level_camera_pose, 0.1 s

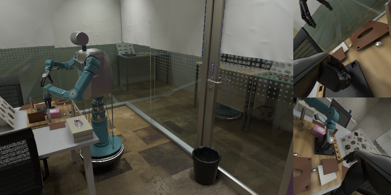R -1001 568 2022, 0 100 0, -27 0 -96, 96, tips 15 -20 119, 21 113 120, 4 114 121. L -917 720 1809, 0 100 0, 71 0 -70, 17, tips 15 -29 124, 24 -61 125, 6 -60 125. Base. Camera 1517, -1 34 94, 100 2 0
R250642756500600500473500404096t500500500i500500500m500500500 L271680702500600500571500430017t500500500i500500500m500500500 B500500500

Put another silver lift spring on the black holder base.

L271680702500600500571500430019t500501500i500499500m500499500
